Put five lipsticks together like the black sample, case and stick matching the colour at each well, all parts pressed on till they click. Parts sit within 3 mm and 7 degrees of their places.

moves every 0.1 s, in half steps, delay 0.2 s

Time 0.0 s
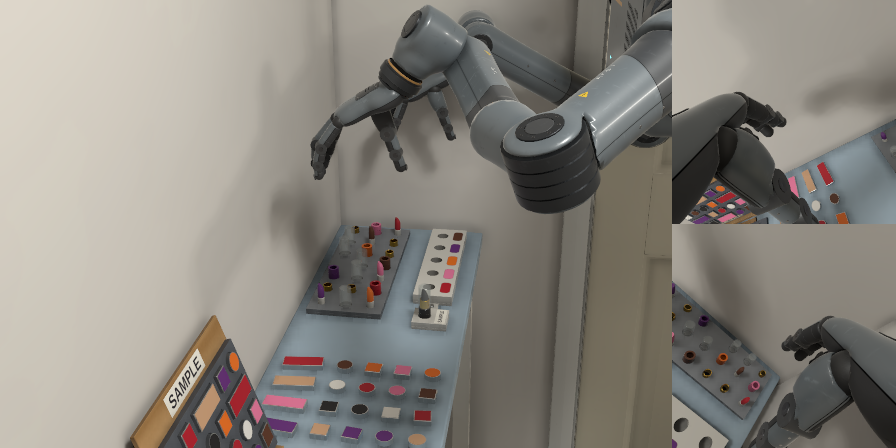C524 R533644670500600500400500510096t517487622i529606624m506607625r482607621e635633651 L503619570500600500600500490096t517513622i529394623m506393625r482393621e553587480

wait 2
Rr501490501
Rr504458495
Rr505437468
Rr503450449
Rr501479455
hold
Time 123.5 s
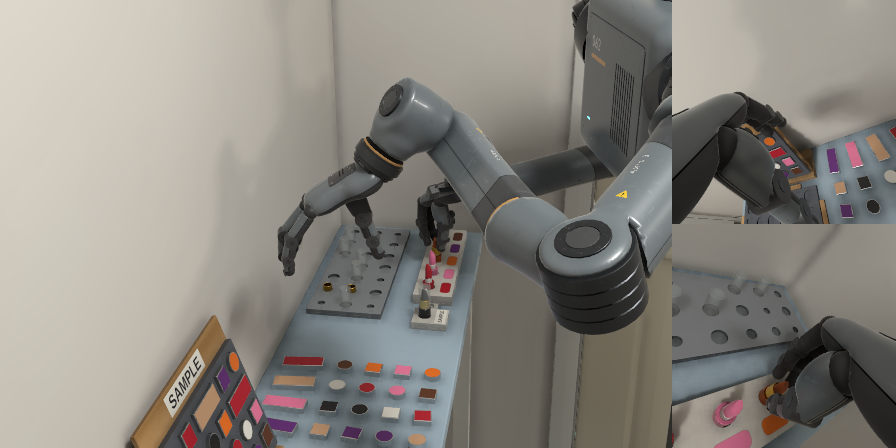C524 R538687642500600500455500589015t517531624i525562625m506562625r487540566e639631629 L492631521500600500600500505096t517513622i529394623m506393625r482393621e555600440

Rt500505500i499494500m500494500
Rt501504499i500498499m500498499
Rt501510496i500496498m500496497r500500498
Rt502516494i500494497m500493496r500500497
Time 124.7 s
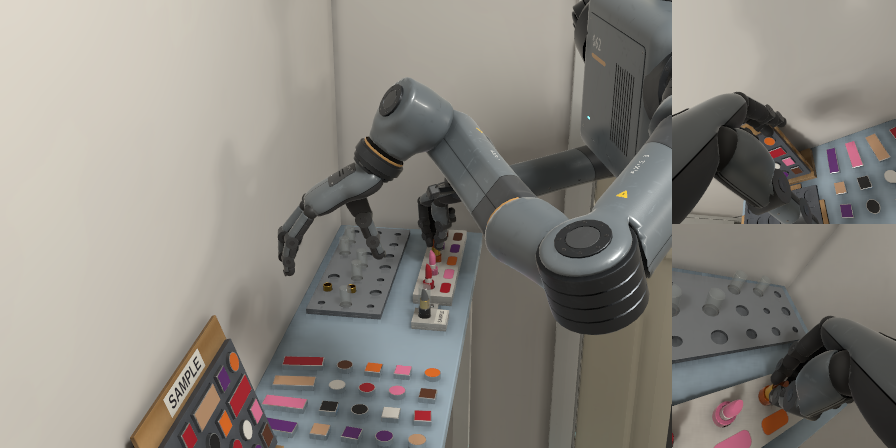C524 R538687642500600500455500589003t517537624i524556625m506557625r487540560e639631629 L492631521500600500600500505096t517513622i529394623m506393625r482393621e555600440

R503520501t501513495i500494498m500493496
R503526501t501515494i499493497m500492496r500501499
R502532503t501516494
R502534503t502516495r500501499
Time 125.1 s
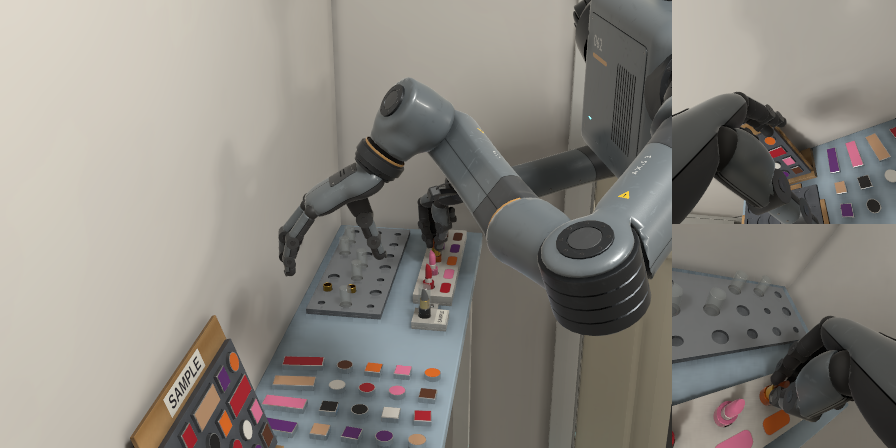C524 R538688641499600501455499589003t517537623i524555624m506557625r487541557e639631630 L492631520499600500600501505096t517513622i529394623m506393625r482393621e555600440

R502536503
R504536502
R504536502
hold
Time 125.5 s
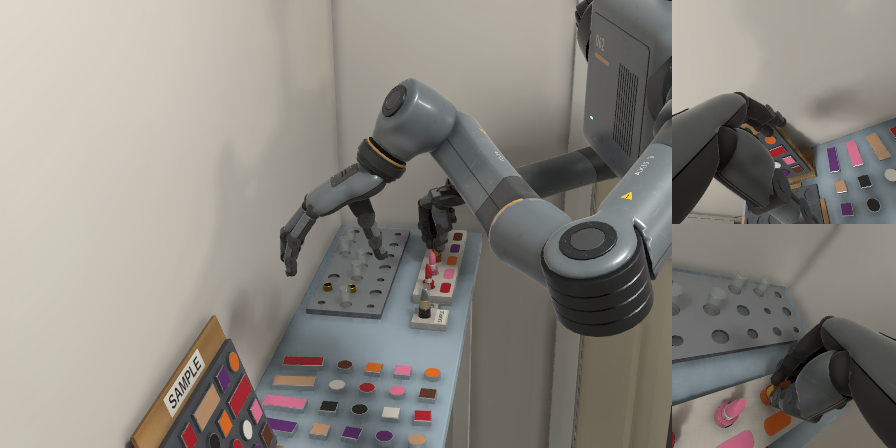C524 R538689642498600501455498589003t516536623i524554623m506557624r486543556e639631630 L493631520499600500600501505096t517513622i529394623m506393625r482393621e555600440

hold
R504526502t501508497i500497499m500496498
R501518502t500499500i500499500m500499500
R501510502i500501500m500501500
R503500501t500499500i500502500m500502500
R503498501t500498500i500503500m500503500
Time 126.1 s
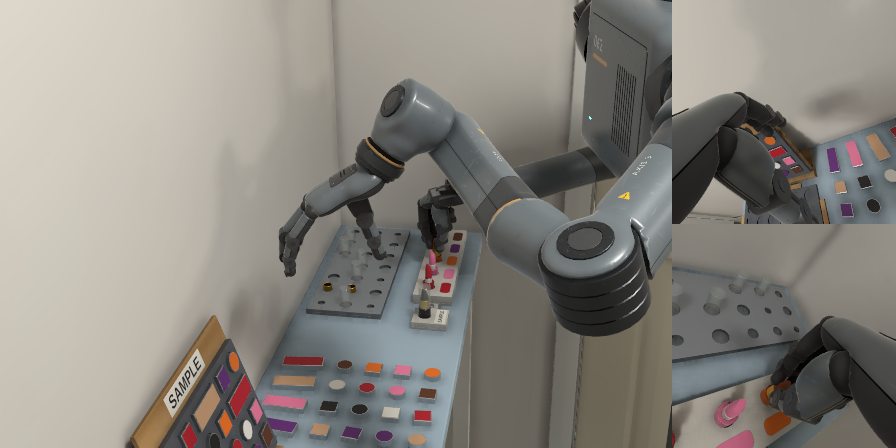C524 R538689642499600501455499589005t516535623i524555624m506557624r486543556e639632630 L492631520499600500600501505096t517513622i529394623m506393625r482393621e555600440

Rt500497500i500503500m500503500
R501506502t501495500i501506500m500505500r500499504
R500512500t501503500i500501501m500498500r500498511
Ri500501501m500499500
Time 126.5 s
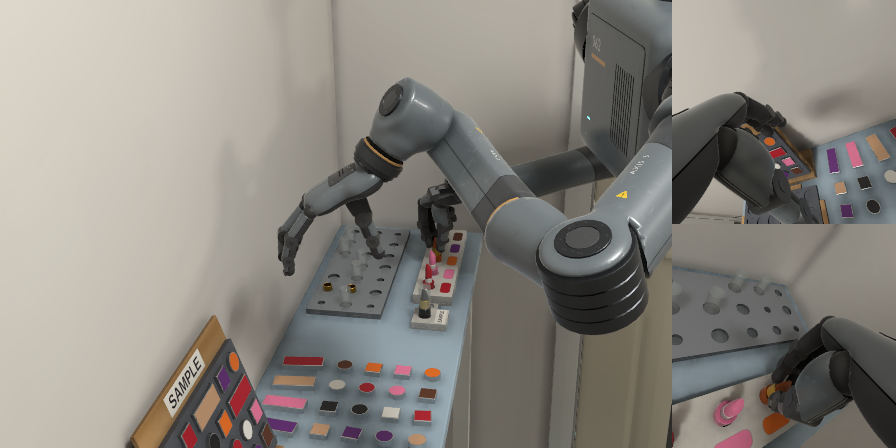C524 R538688642500600500455500589011t516532623i524558623m506561624r486542556e639631629 L492631521500600500600500505096t517513622i529394623m506393625r482393621e555600440

R500504500t501510498i500497500m500496499r500499504
Rt501513496i500494498m500495498r500500497
Rt501513496i499493498m500494498r500500497
R501498502i499492497r500500497
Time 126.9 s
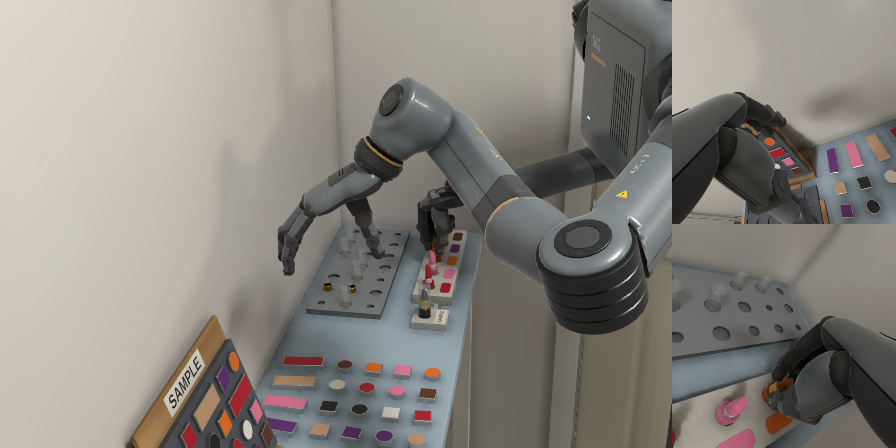C524 R538690642500600500455500589009t517534623i525560625m506560624r487540566e639632629 L492631521500600500600500505096t517513622i529394623m506393625r482393621e555600440

R500496500m500494497r500500497
R500490500t502512496
R500486500t502513496r500500497
R500490500m500494498e500496507
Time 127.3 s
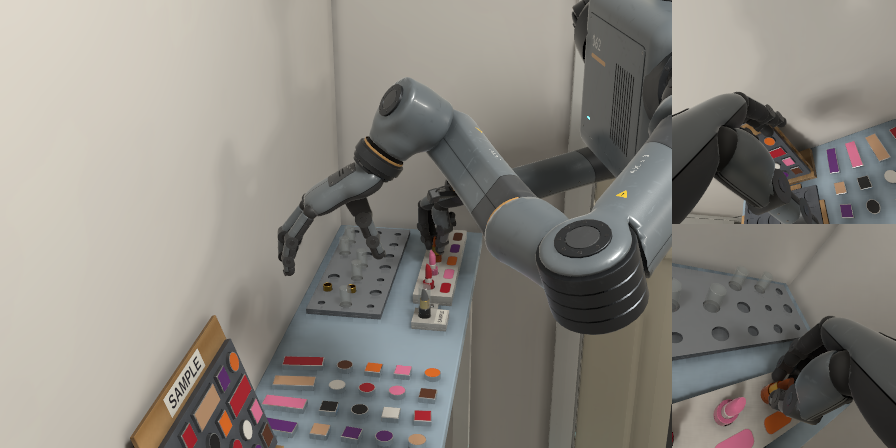C524 R538689642500600500455500589008t517535623i525559624m506559624r487540561e639632629 L492631521500600500600500505096t517513622i529394623m506393625r482393621e555600440

Rt501514495r500501498
Rr500501498
hold
Rt501512496m500494498r500501499
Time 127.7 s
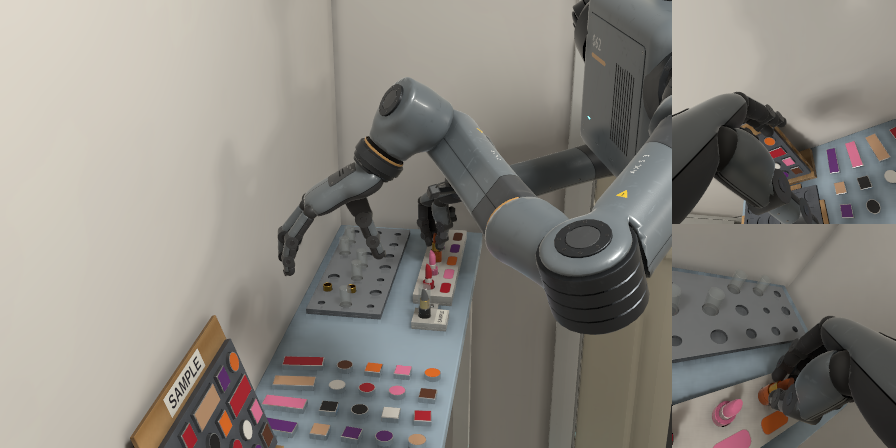C524 R538687642500600500455500589008t517535623i525559624m506559624r487541559e639631630 L492631521500600500600500505096t517513622i529394623m506393625r482393621e555600440

R500506500t501505499i500497499m500498499
R500516500t500499500i500501500m500500499r500500501
R500516500t500499500i500501500m500501500r500499501
Rt500499500i500502500m500502500
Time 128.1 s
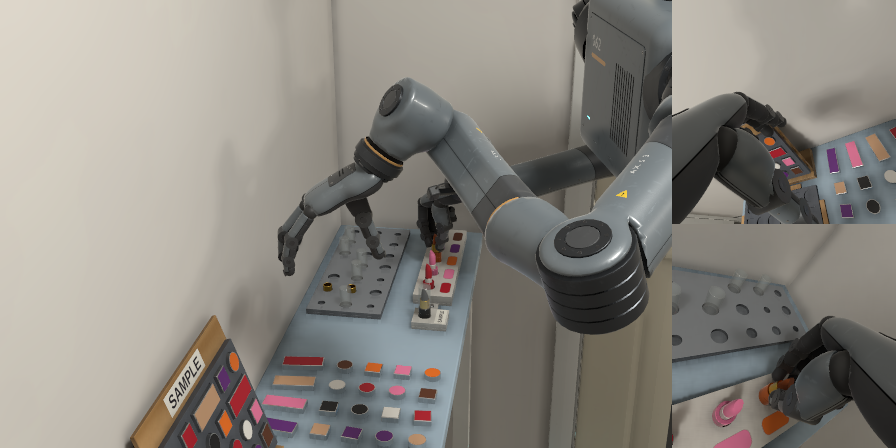C524 R538688642500600500455500589009t517534623i525560624m506560624r487542557e639631630 L492631521500600500600500505096t517513622i529394623m506393625r482393621e555600440

R500504500t500498500i500502500m500503500
Rt500495500i500504500m500505500r500500501
Rt500494500i500505500m500505500r500499504
R500498500r500499506
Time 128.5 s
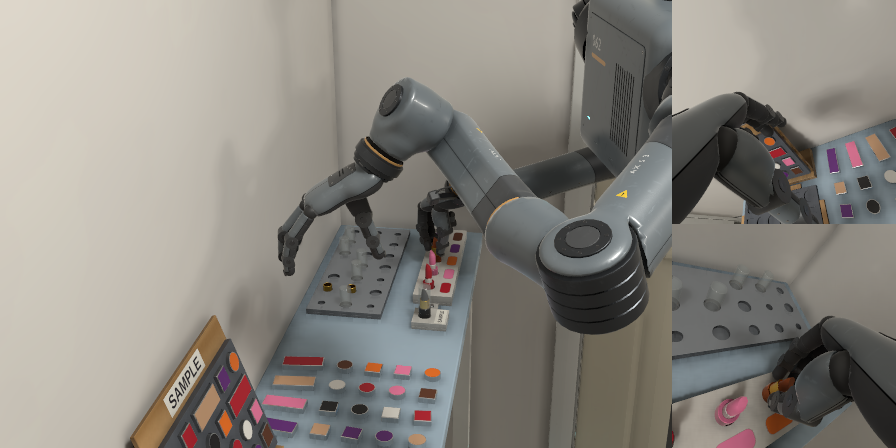C524 R538690642500600500455500589014t517532624i525562624m506563624r487541558e639631630 L492631521500600500600500505096t517513622i529394623m506393625r482393621e555600440

R502482499r500499506
R502464499r500500504
R500456500
R498454501r500500502
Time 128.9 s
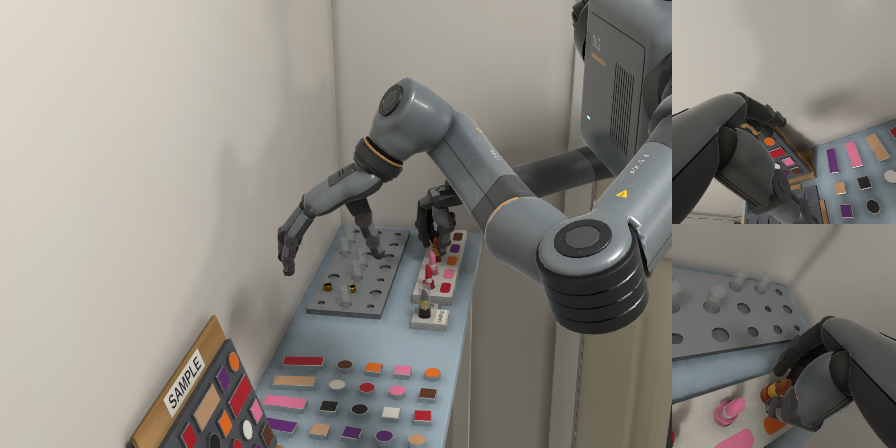C524 R538688642500600500455500589023t516527623i525567624m506567624r487540565e639631630 L492631521500600500600500505096t517513622i529394623m506393625r482393621e555600440

R483464494r500500501e480508509
R459476485e455524510
R432490475e427540506
R413500467e405548500
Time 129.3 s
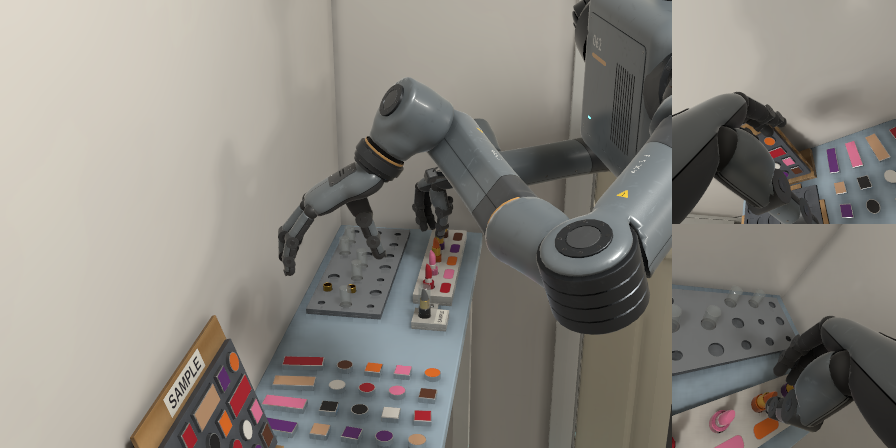C524 R536679641500600500455500589024t516527623i525567624m506567624r487540567e638631631 L492631521499600500600501505096t517513622i529394623m506393625r482393621e555600440

R404506464e396544494
R401510463e395536488
R403514462e398528484
R404516464e399522483
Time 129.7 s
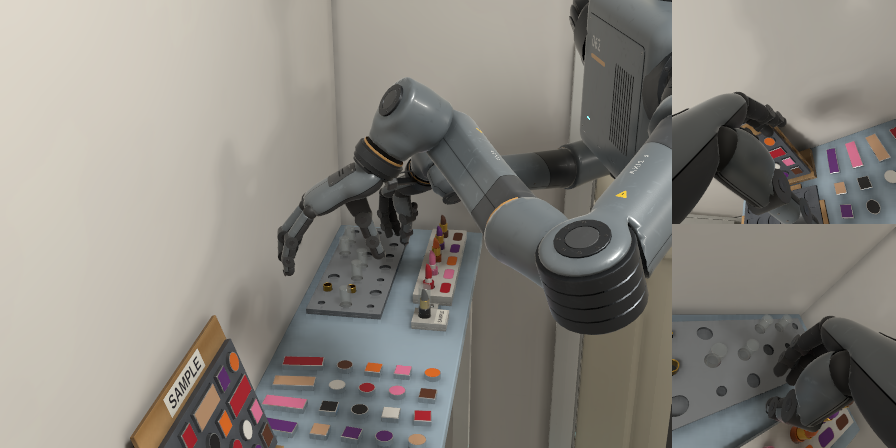C524 R517680633500600500455500589024t516527623i525567624m506567624r487540567e619641630 L492631521500600500600501505096t517513622i529394623m506393625r482393621e555600440

R404516464e402514479
R406516463e405506477
R422514470
R444510480
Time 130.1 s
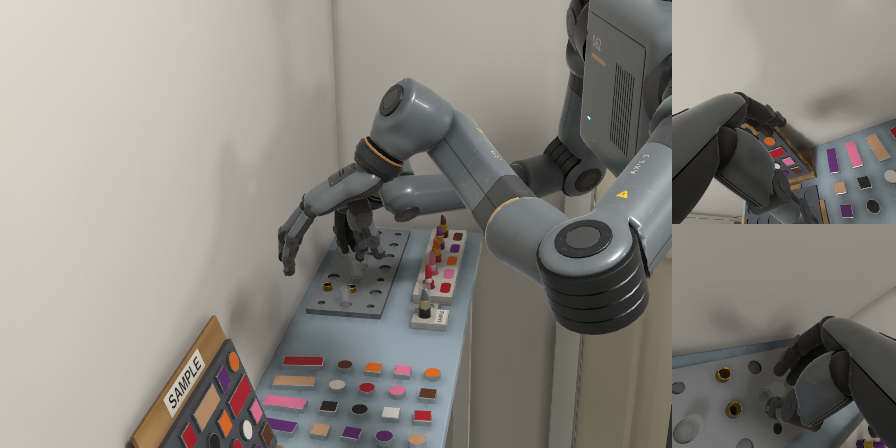C524 R496683625500600500455500589024t516527623i525567624m506567624r487540567e597645626 L492631521499600500600501505096t517513622i529394623m506393625r482393621e555600440

R471504489
R491500496
hold
hold
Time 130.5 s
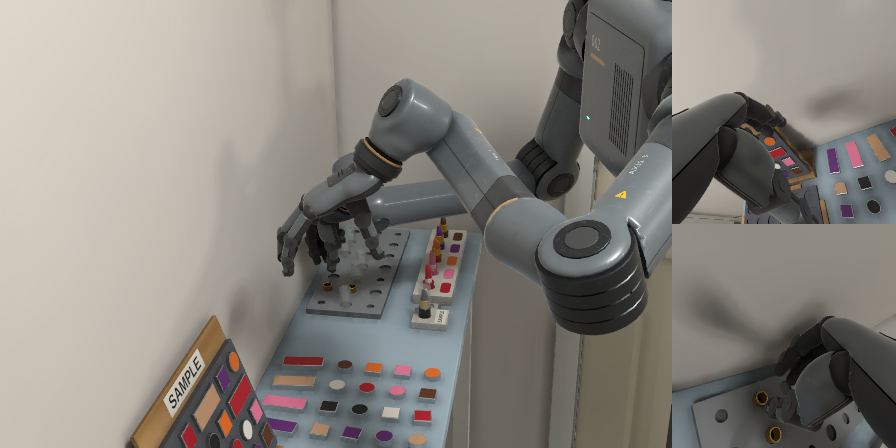C524 R486685620500600500455500589024t516527623i525567624m506567624r487540567e584645621 L492631520500600500600500505096t517513622i529394623m506393625r482393621e555600440

R501524502
R501548502t500502500i500498500m500498500
R502552499t501503499i500499500m500499500
R502542499t501507498i500498499m500498499r500501498
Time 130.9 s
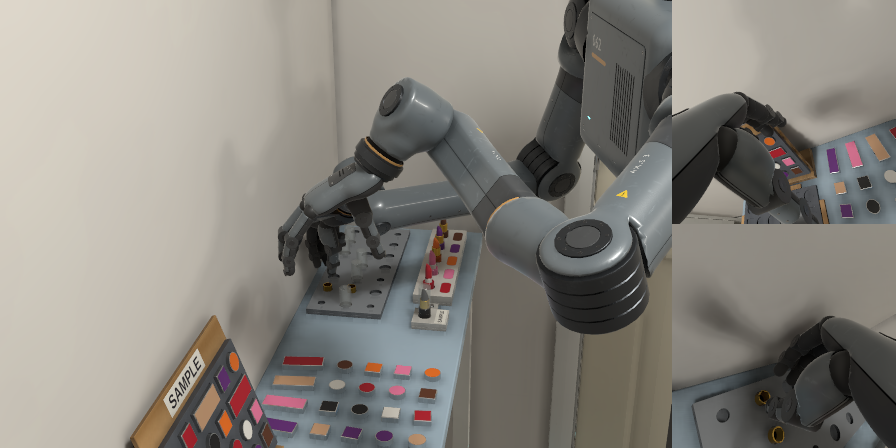C524 R486688621500600500455500589024t516527623i525567624m506567624r487540567e584645621 L492631521500600500600500505096t517513622i529394623m506393625r482393621e555600440

R502526499t500504500i500497500m500496500r500501500
R500512500t500501501r500500501
Rt500500501i500498501m500497501
R500500500t500502500i500497500m500496500
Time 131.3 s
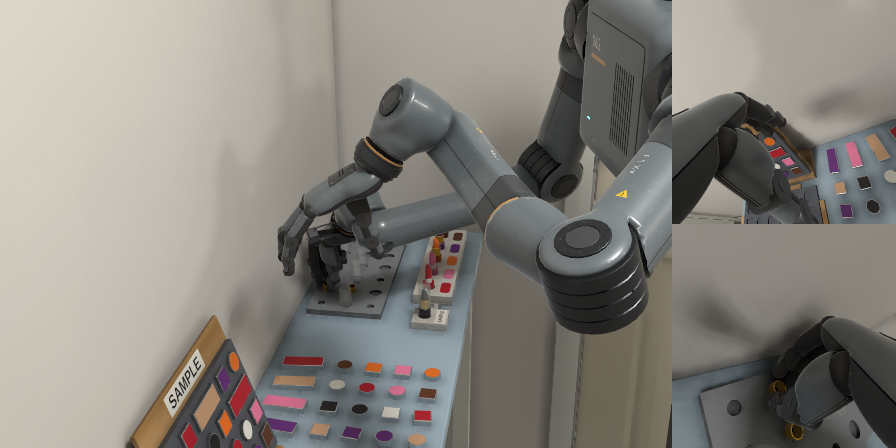C524 R486696621500600500455500589015t517532623i525564624m506563624r487541566e585646620 L492631521500600500600500505096t517513622i529394623m506393625r482393621e555600440

Rt500503500i500496500m500495500
R500500500t500503500i500495500
Rt500501500i500499500m500500499
Rt501507498i500498499m500499499r500500498
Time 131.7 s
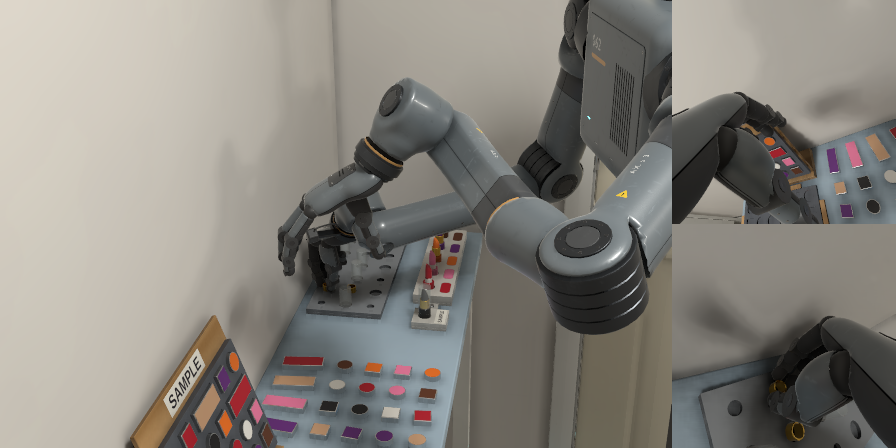C524 R486696621500600500455500589011t517533623i525561625m506559624r487540567e585646620 L492631521500600500600500505096t517513622i529394623m506393625r482393621e555600440

Rt501512496i500496498m500496498r500500497
Rt501512496i500495498m500495498r500500497
R500496500i499493498m500494498r500500497
R500486500r500500497
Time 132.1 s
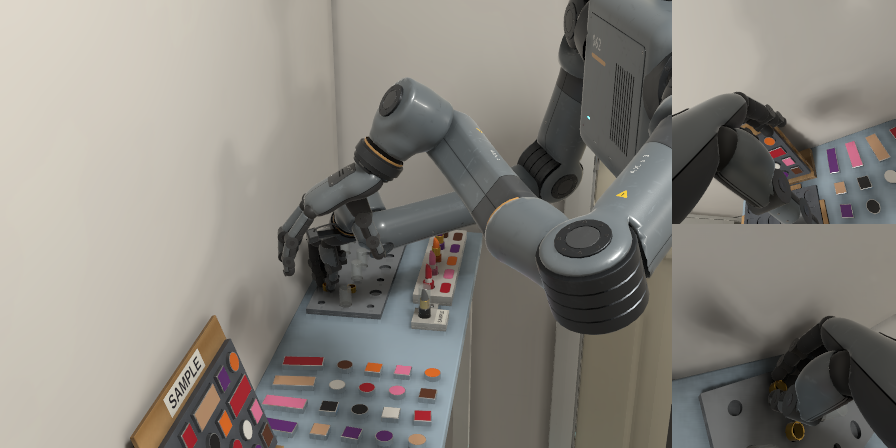C524 R486696621500600500455500589009t517535623i525561625m506559624r487540565e585646620 L492631521500600500600500505096t517513622i529394623m506393625r482393621e555600440

R507474500r500500497
R541464494r500500497
R577458489e566504514
R595456488r500501497e581500515
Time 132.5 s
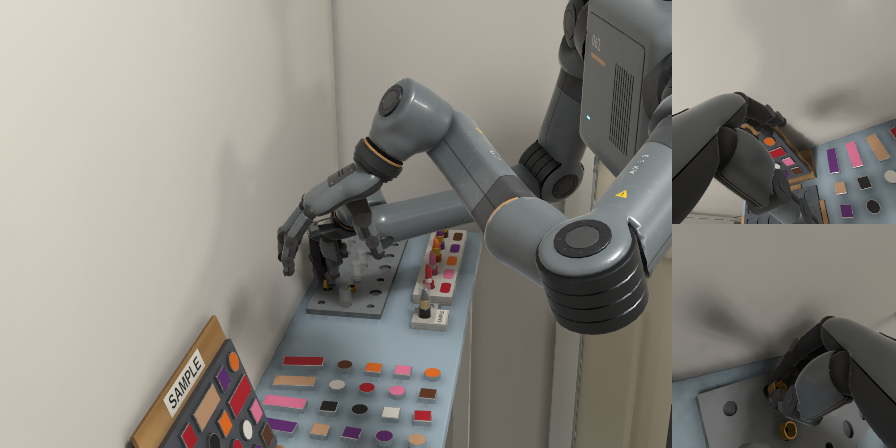C524 R487692620500600500455500589008t517535623i525560625m506558624r487540561e586646620 L492631521500600500600500505096t517513622i529394623m506393625r482393621e555600440

R598458489e582496510
R595462488e583492507
R594468486r500501499
R595474488
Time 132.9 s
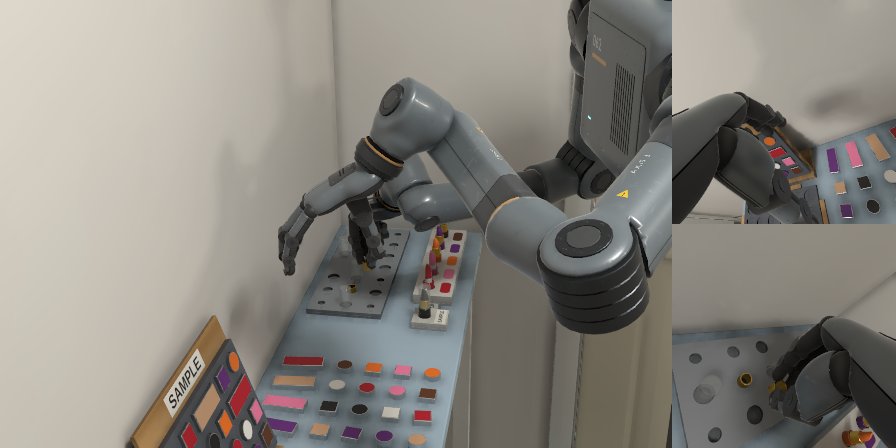C524 R507683618499600500455500589008t517535623i525560625m506558624r487541558e602646623 L492631521500600500600500505096t517513622i529394623m506393625r482393621e555600440

R592482487
R576496490
R553508495e548478507
R526510496
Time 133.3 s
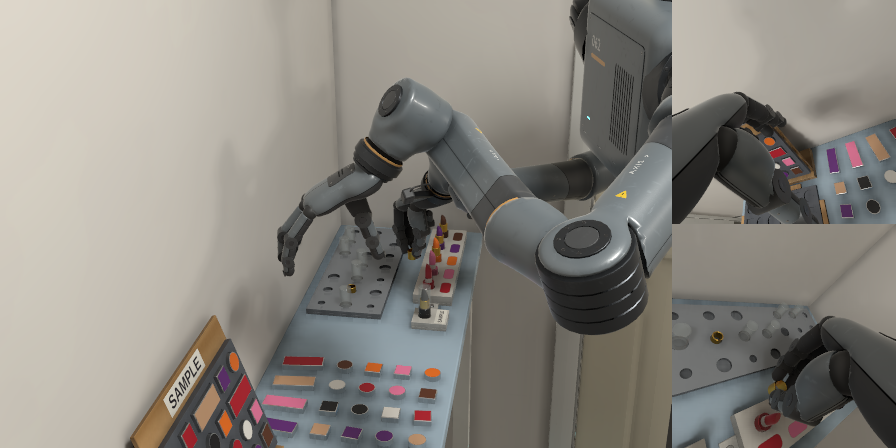C524 R527678616499600500455500589008t517535623i525560625m506558624r487542557e621642624 L492631521500600500600500505096t517513622i529394623m506393625r482393621e555600440

hold
hold
R500500500
R502500499t502512497i499493498r500501499
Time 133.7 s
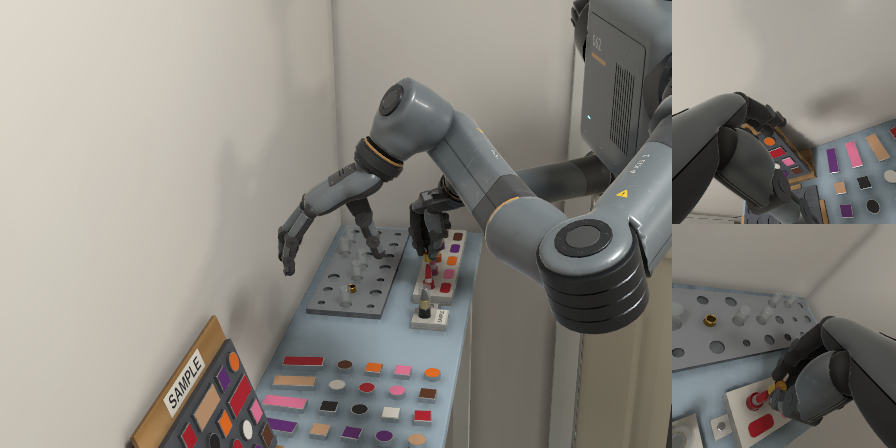C524 R532679616500600500455500589008t517535623i525560625m506558624r487542557e628639625 L492631521500600500600500505096t517513622i529394623m506393625r482393621e555600440

R503508498t502513496i499492497
R501518497m500494497
R501526497
R499528498
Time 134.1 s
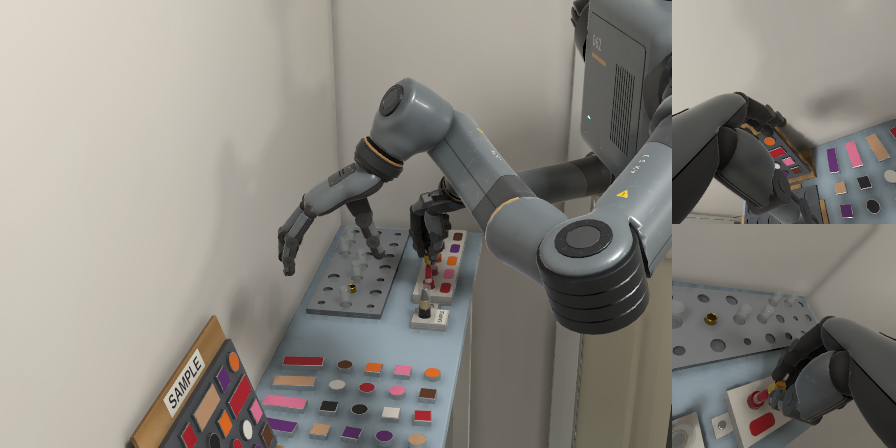C524 R532681615500600500455500589007t517535623i525560624m506558624r486543556e628639625 L492631521500600500600500505096t517513622i529394623m506393625r482393621e555600440

R500530500
R500528500t501510497i500494498m500496498
R503522501t500503499i500498499m500499499
R500514500t500499500i500501500m500501500
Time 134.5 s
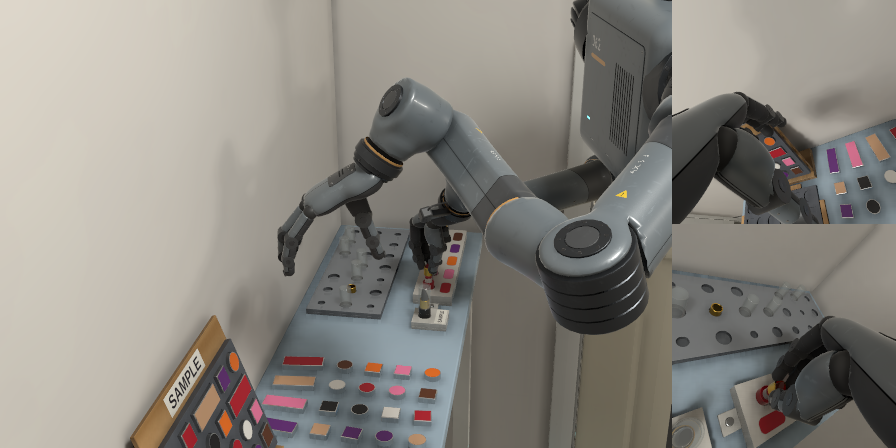C524 R532686615500600500455500589007t517535623i525560624m506558624r486543556e628639625 L492631521500600500600500505096t517513622i529394623m506393625r482393621e555600440

R500506500t500499500i500501500m500501500
Rt500499500i500502500m500502500
Rt500498500i500502500m500502500
Ri500502500m500502500
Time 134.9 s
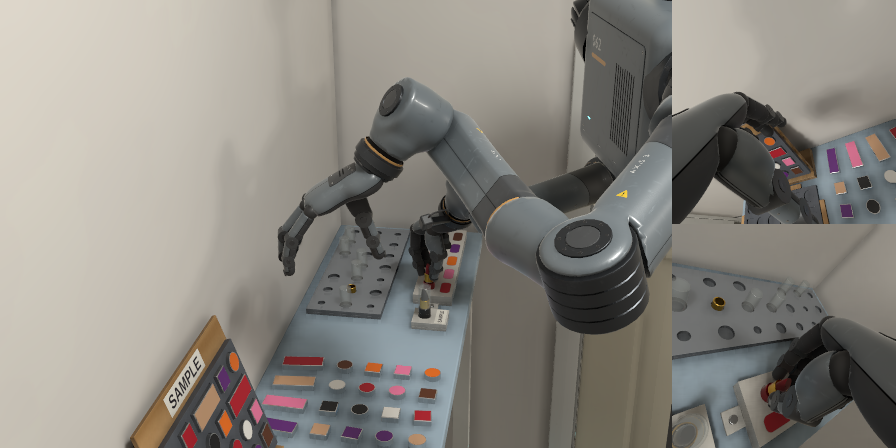C524 R532689615500600500455500589011t517533623i525562624m506559624r486543556e628639624 L492631521500600500600500505096t517513622i529394623m506393625r482393621e555600440

hold
R500498500t500499500i500500501m500502500r500498504
R498492501t500499500i500499500r500497506
R497486499i500499500r500498507
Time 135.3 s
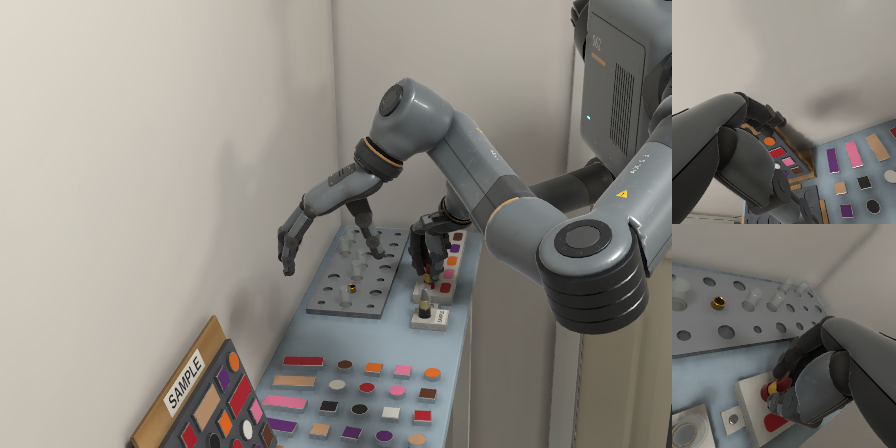C524 R532689615500600500455500589015t517531623i525564624m506561624r486543556e628639624 L492631521500600500600500505096t517513622i529394623m506393625r482393621e555600440

R497490499i500500499m500501501r500499506
Rt500499500i500501500r500500504
Rr500500503
Rt500502501i500498501m500497500
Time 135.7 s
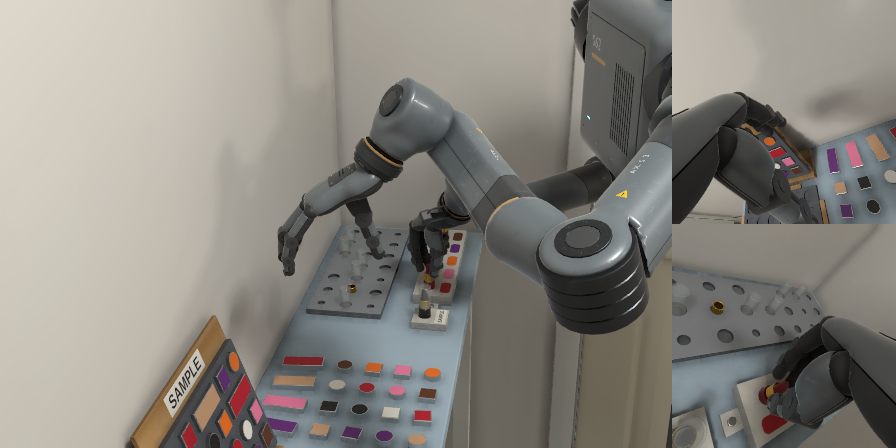C524 R532688615500600500455500589016t516531623i525563624m506563625r487540565e628640624 L492631521500600500600500505096t517513622i529394623m506393625r482393621e555600440

Rt500504500i500495500m500494500
Rt500505500i499494500
Rt500506500i499494500m500494500
Ri499494500m500494500
Rt501500500i499494500m500499500
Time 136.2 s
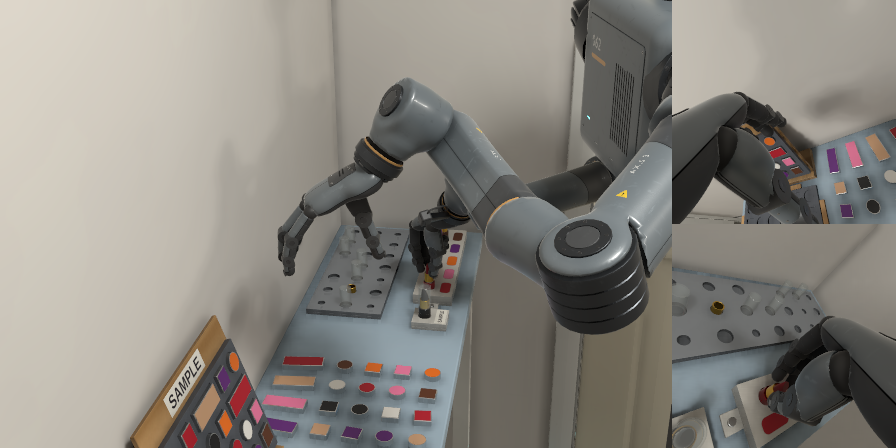C524 R532688615500600500455500589009t516533624i525559625m506559625r487540567e628640624 L492631521500600500600500505096t517513622i529394623m506393625r482393621e555600440

Rt501506498i500497499m500497498
Rt501512495i500496497m500494496r500500497
Rt501513496
Ri500495498m500493497r500500497
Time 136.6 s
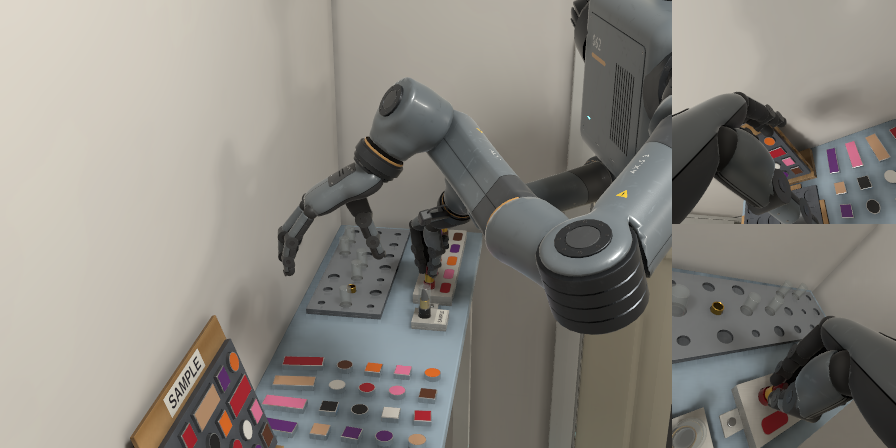C524 R532687615500600500455500589004t517535624i524555626m506556625r487540567e628640624 L492631521500600500600500505096t517513622i529394623m506393625r482393621e555600440

Rr500500497
Rr500500497
Rr500500497
hold
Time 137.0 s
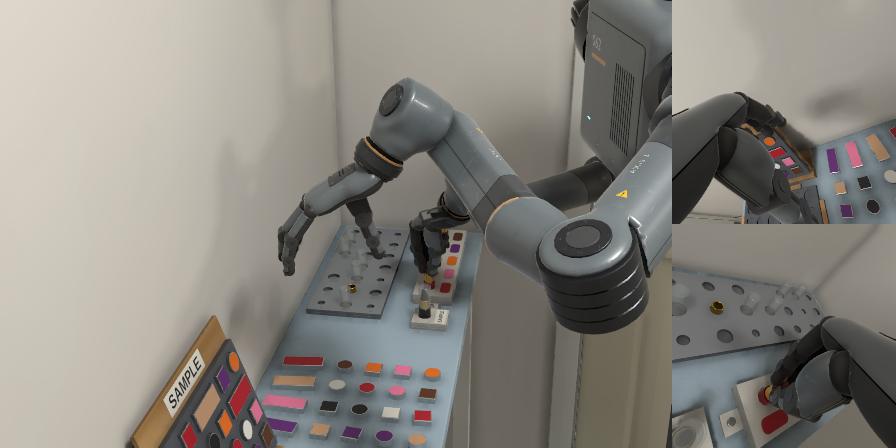C524 R532688615500600500455500589003t517537623i524555624m506557625r487540563e628640624 L492631521500600500600500505096t517513622i529394623m506393625r482393621e555600440

R500504500r500501497
R500508500
R500514500t500512496i500494498m500492496r500501498
R501520502t501513496m500491496r500501498e497500506
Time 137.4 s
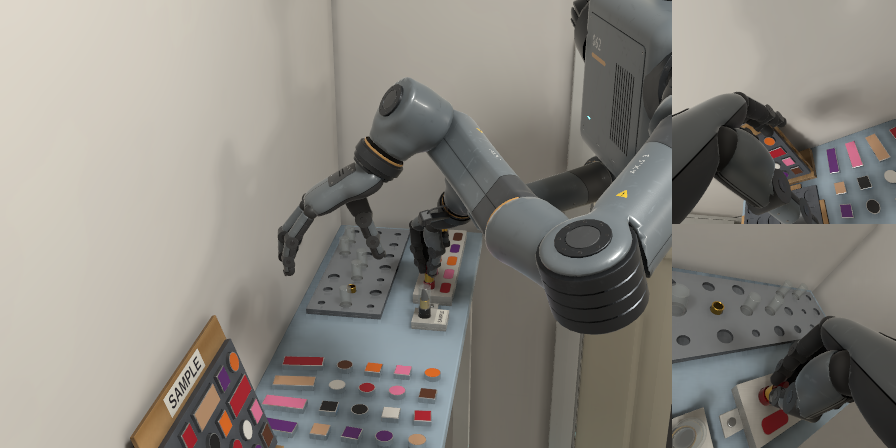C524 R532688615500600500455500589003t517537623i524555625m506557625r487541559e628640624 L492631521500600500600500505096t517513622i529394623m506393625r482393621e555600440

R501526502t501515495i500494498r500501499
R501530502t502516494i499493497r500501499
R502534503498500497500
R502534503
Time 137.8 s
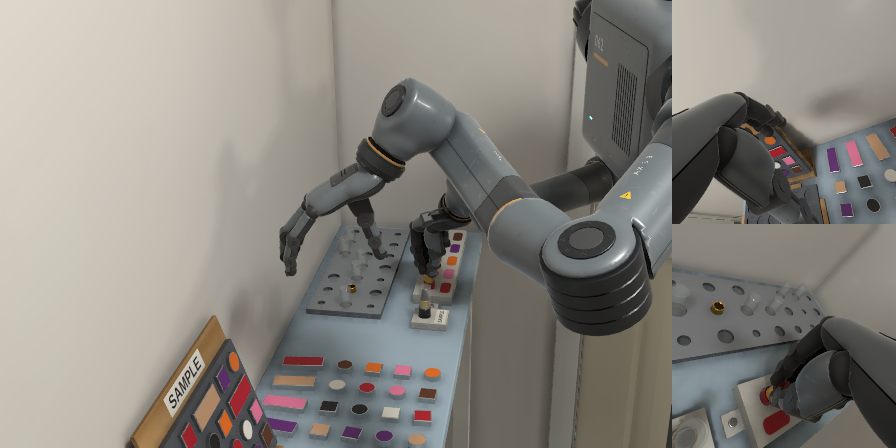C524 R532688615499600501455499589002t517537623i524554624m506557625r487542557e628640625 L493631520499600500600501505096t517513622i529394623m506393625r482393621e555600440

R502534503
hold
hold
hold
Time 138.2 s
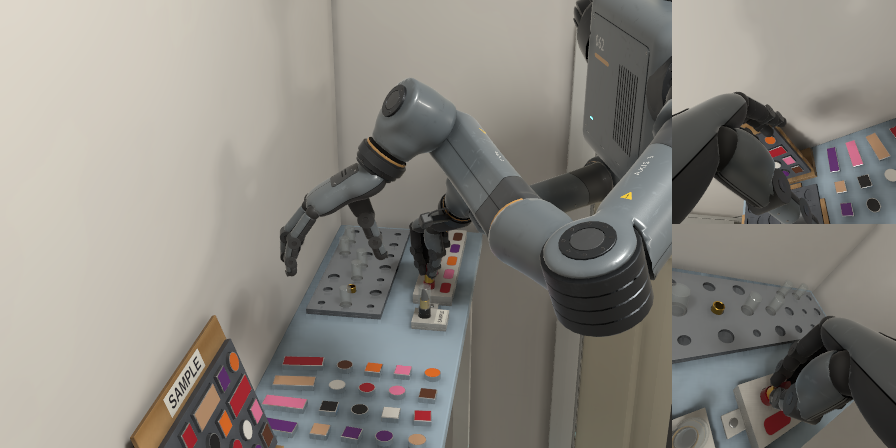C524 R532689615499600501455499589002t516536623i524553624m506557625r486543556e628640625 L493631520499600500600501505096t517513622i529394623m506393625r482393621e555600440

R503526501t501508498i500497499m500495498
R503518501t500499500i500499500m500499500
R503510501i500501500m500501500
R503500501t500499500i500502500m500502500
Rt500499500i500503500m500503500
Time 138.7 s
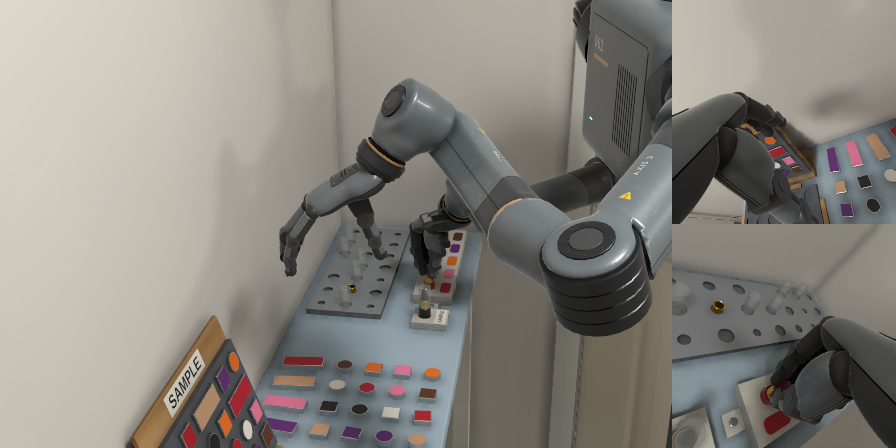C524 R532689615499600500455499589004t516535623i524554624m506557625r486543556e628640625 L492631520499600500600501505096t517513622i529394623m506393625r482393621e555600440

Rt500498500i500503500m500504500
R503506501t500495500i501508500m500506500r500499504
R500510500t501502500i500502501m500501500r500498510
R500510500t501504499m500497499
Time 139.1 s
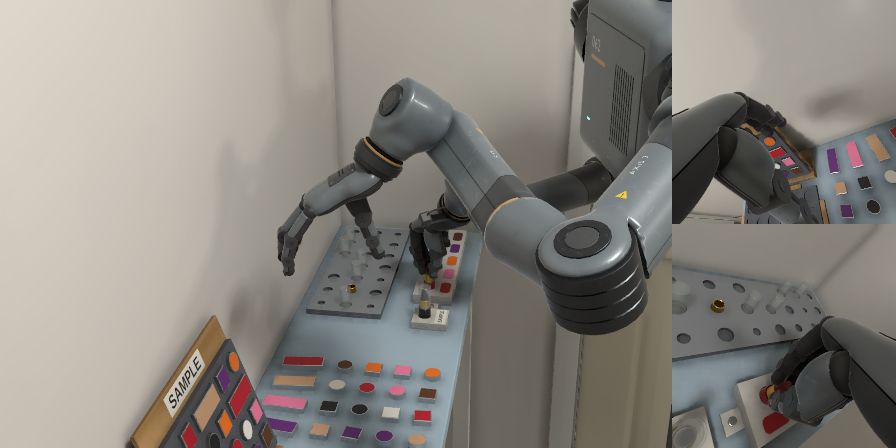C524 R532688615500600500455500589008t516533623i524556624m506560625r486543556e628640625 L492631521500600500600500505096t517513622i529394623m506393625r482393621e555600440

Rt501511498i499494499m500493498r500499503
Rt501511497i500494498m500493498r500500497
Rr500500497
R500498500r500500497
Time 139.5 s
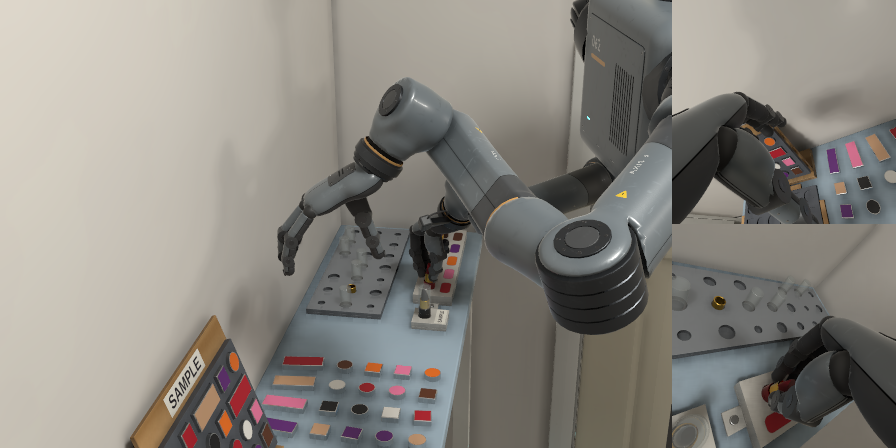C524 R532690615500600500455500589009t517534623i525559625m506560624r487540565e628640625 L492631521500600500600500505096t517513622i529394623m506393625r482393621e555600440

R500496500t501510497r500500497
R500490500
R500486500i500495498r500501497
R500490500t501511496m500494497
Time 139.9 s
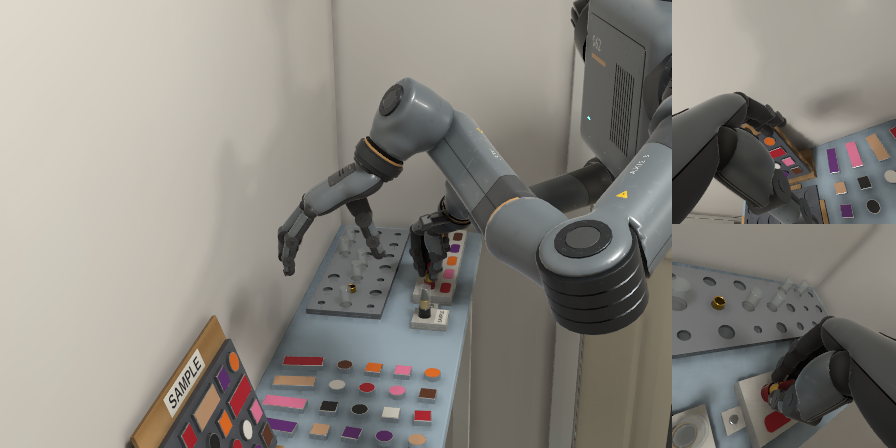C524 R532690615500600500455500589008t517535623i524558624m506560625r487540561e628640625 L492631521500600500600500505096t517513622i529394623m506393625r482393621e555600440

Rr500501498
Rr500501498
Ri500494498
Rt501509498i500496499m500495498
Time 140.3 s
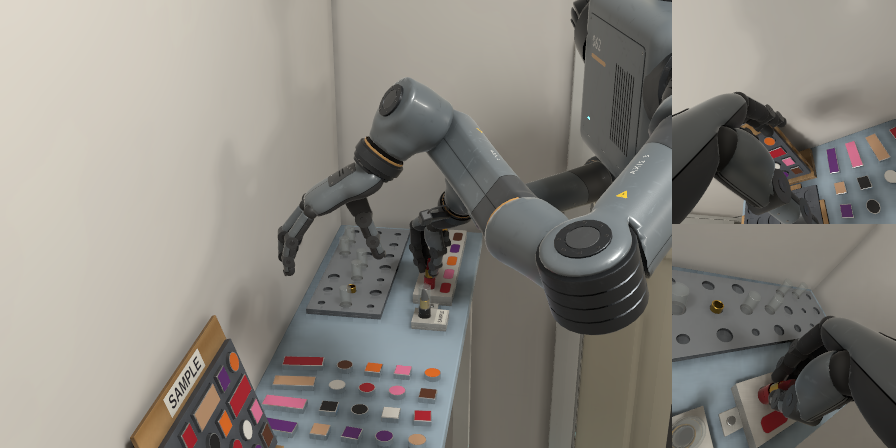C524 R532688615500600500455500589008t517535623i525558624m506560624r487541558e628640625 L492631521500600500600500505096t517513622i529394623m506393625r482393621e555600440

R500508500t500503499i500499499m500498499r500500501
R500516500t500499500i500501500m500501500
R500516500t500499500i500501500m500501500
Rt500499500i500502500m500502500
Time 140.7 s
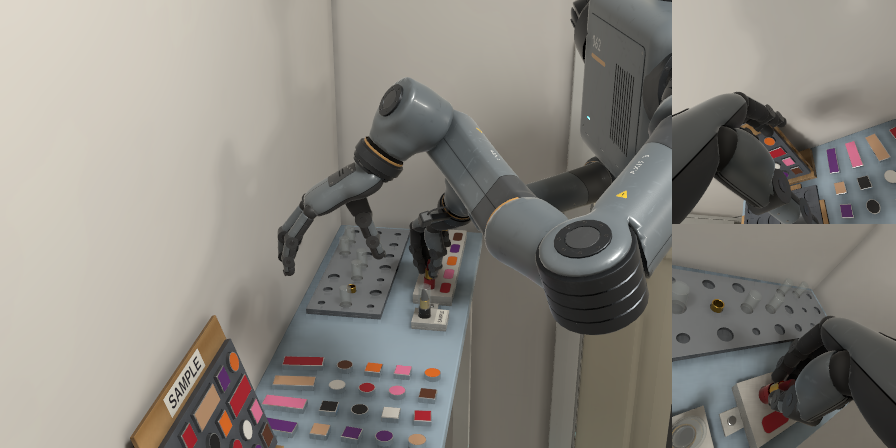C524 R532689615500600500455500589009t517534623i525559624m506560624r487542557e628640625 L492631521500600500600500505096t517513622i529394623m506393625r482393621e555600440

R500502500t500498500i500503500m500503500
Rt500495500i501506500m500506500r500499501
Rt500495500i501506500r500499505
R500496500m500503500r500499505
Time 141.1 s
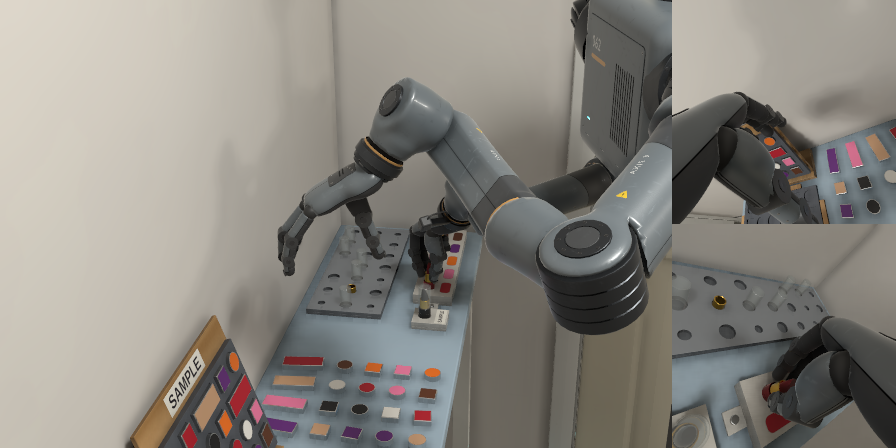C524 R532690615500600500455500589013t517532623i525561624m506563625r487542557e628640624 L492631521500600500600500505096t517513622i529394623m506393625r482393621e555600440

R500480500t500498500r500499506
R500462500i500501501r500499504e497498506
R500454500r500500503
R496456500m500499500r500500502
